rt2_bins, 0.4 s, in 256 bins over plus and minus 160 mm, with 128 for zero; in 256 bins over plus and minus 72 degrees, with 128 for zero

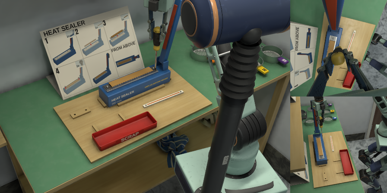R 585 55 1038, 0 0 -100, -73 -69 0, 31. Camera -561 508 1806, 70 -25 -66, -32 -95 2

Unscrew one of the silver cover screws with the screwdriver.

0 142 125 128 128 128 48 254
